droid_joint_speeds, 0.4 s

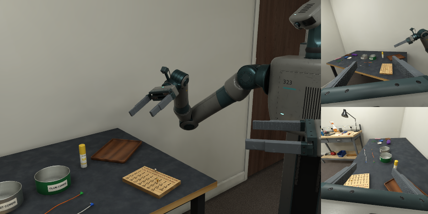R joints 3 49 31 141 -128 81 34, 539 -455 218, 92 6 -40, -3 -98 -21, 128. L joints 42 38 -26 123 -94 47 -12, 593 56 278, 37 -92 -9, -93 -37 2, 128. Torso joints 612. Camera 1237 386 545, -66 -70 -27, -72 69 -2

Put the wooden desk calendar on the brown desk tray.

[0.93, -0.03, -1.17, 0.02, -0.52, 0.97, 1.02, 0.00, 0.00, 0.00, 0.00, 0.00, 0.00, 0.00, 0.00, 0.00, -0.001]
